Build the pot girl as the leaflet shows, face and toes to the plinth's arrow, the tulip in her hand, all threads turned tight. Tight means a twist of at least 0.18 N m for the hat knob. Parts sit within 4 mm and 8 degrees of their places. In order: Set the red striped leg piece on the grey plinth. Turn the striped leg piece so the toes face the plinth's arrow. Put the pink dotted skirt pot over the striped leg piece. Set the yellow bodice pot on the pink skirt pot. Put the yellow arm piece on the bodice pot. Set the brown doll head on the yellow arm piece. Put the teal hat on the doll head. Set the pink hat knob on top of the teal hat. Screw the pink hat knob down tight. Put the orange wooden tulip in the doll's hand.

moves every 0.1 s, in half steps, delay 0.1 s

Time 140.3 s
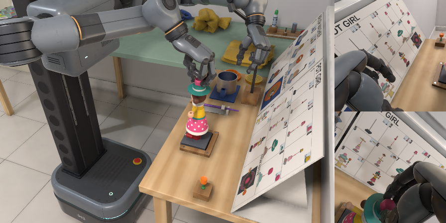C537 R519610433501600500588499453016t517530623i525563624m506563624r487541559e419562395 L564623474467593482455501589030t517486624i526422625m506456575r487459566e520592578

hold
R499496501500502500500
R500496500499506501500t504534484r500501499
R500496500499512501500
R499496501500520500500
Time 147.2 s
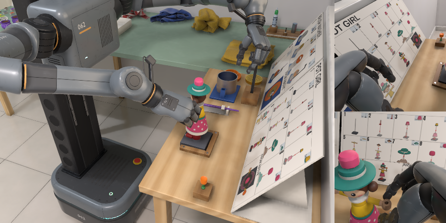C537 R511632420529582549587499450010t517527624i525563625m506544575r487540567e389573390 L564622474467593482455501589030t517486624i526422625m506456575r487459566e520592578

Rt500504500i500501500
Rt500505500
Rt500505500
Rt500505500
Rt500505500
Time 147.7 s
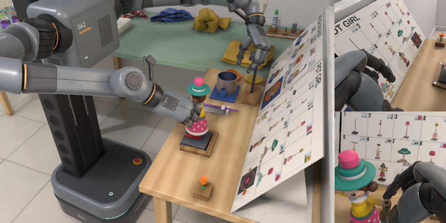C537 R511632420529582549587499450004t517533624i525564625m506544575r487540567e389573390 L564622474467593482455501589030t517486624i526422625m506456575r487459566e520592578

R501500499t500501499i500498499
Rt500504498i499494498m500500498r500500499
Rt500507498i499492498m500500497r500500497
Rt501507498m500500497
R499500499t501504499i500497500m500500497r500500497
R499500499500498500500m500500497r500500497
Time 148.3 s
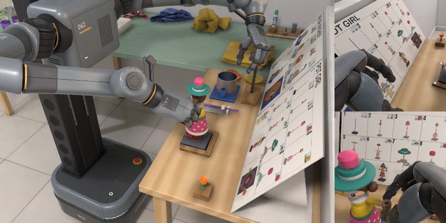C537 R512632420529582549587499451002t517534623i525562625m506544572r487540564e390573390 L564622474467593482455501589030t517486624i526422625m506456575r487459566e520592578

R501500499500496500500i500497499m500500497r500500497
R503500497500496500500m500500497r500501498
R503500497500496500500
R501500499500496500500
R503500497500496500500t501506498i500497499r500501499
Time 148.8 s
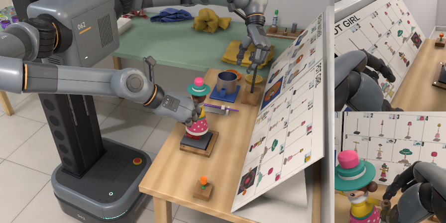C537 R512632420527582550588499453003t517533623i525562625m506544568r487541561e390573390 L564622474467593482455501589030t517486624i526422625m506456575r487459566e520592578

R503500497500494500500t501507498i500496499m500500499r500501498
R504500499t501509498i500495499m500501498r500501498
R504500499500496500500i500494498m500500497r500501498
R504500499500494500500t501507498i500495498m500500497r500500498
R504500499500494500500t501508498i499494498m500500498r500500498
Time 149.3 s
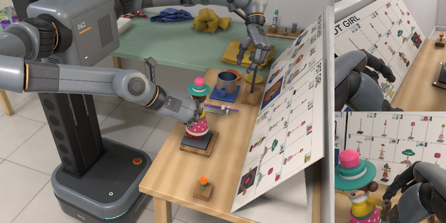C537 R512632419525582551590499457002t517534623i525561625m506544566r487543558e391573390 L564622474467593482455501589030t517486624i526422625m506456575r487459566e520592578

R504500499500496500500t501510497m500501499
R504500499500496500500t502511497i500493498
R504500499500496500500
R504500499500496500500
R504502499500494500500t501510497
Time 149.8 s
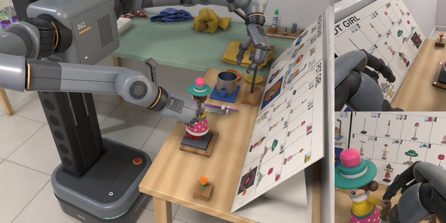C537 R513632419523582553592500461002t517534623i525561624m506545564r486543557e393572390 L564622474467593482455501589030t517486624i526422625m506456575r487459566e520592578

R503502500500494500500
R503500497500496500500
R503500497500496500500
hold
hold
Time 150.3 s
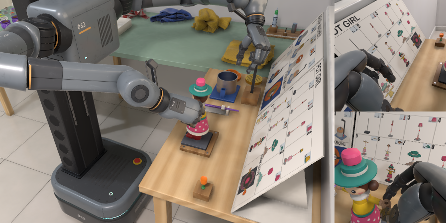C537 R514632419520582554594500466002t517534623i525561624m506545564r486543557e394572390 L564622474467593482455501589030t517486624i526422625m506456575r487459566e520592578

hold
R503502500
R503502500500498500500
R504502499500496500500
R504502499500494500500
R504502499
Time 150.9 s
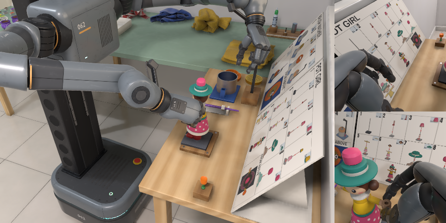C537 R514632419519582554594500467002t517534623i525561624m506545564r486543557e394572389 L564622474467593482455501589030t517486624i526422625m506456575r487459566e520592578

R504502499500496500500
R504502499499494501500
R504502499499494501500
R504502499500496500500
R504502499500496500500
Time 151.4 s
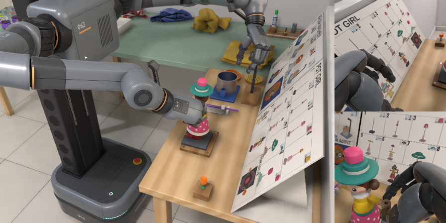C537 R515632418516582555596500472003t517534623i525561624m506545564r486543557e396572389 L564622474467593482455501589030t517486624i526422625m506456575r487459566e520592578

R503502500500496500500
hold
hold
hold
R501504499500498500500
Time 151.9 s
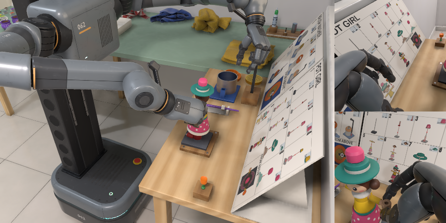C537 R515632418515582555597500474003t517534623i525561624m506545564r486543557e397572389 L564622474467593482455501589030t517486624i526422625m506456575r487459566e520592578

R504504499500496500500
R504502499500494500500
R504502499500494500500
R504504499500494500500
R504504499
